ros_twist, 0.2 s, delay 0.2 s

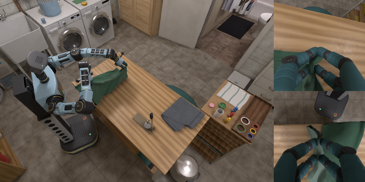R 340 -112 275, -9 2 -100, -33 94 5, 0, tips 18 -8 132, 19 8 133, -19 5 133, -19 -10 133. L 720 23 183, 52 -13 -85, 32 -89 33, 0, tips 19 2 131, 19 -7 132, -19 -22 129, -19 -4 128. Base. Camera 339 -995 1334, 26 51 -82, 90 -44 1

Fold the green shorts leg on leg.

right_twist: {linear: {x: -0.039, y: 0.103, z: -0.096}, angular: {x: -0.04, y: 0.02, z: -0.02}}
right_gripper: {position: 0.000}
right_thumb: {thumb_x: 0.000, thumb_y: 0.000, thumb_z: 0.000}
right_index: {index_x: 0.000, index_y: 0.000, index_z: 0.000}
right_middle: {middle_x: 0.000, middle_y: 0.000, middle_z: 0.000}
right_ring: {ring_x: 0.000, ring_y: 0.000, ring_z: 0.000}
left_twist: {linear: {x: -0.023, y: 0.062, z: -0.058}, angular: {x: 0.02, y: 0.07, z: 0.02}}
left_gripper: {position: 0.000}
left_thumb: {thumb_x: 0.000, thumb_y: 0.000, thumb_z: 0.000}
left_index: {index_x: 0.000, index_y: 0.000, index_z: 0.000}
left_middle: {middle_x: 0.000, middle_y: 0.000, middle_z: 0.000}
left_ring: {ring_x: 0.000, ring_y: 0.000, ring_z: 0.000}
cmd_vel: {linear: {x: 0.000, y: 0.000}, angular: {z: 0.00}}
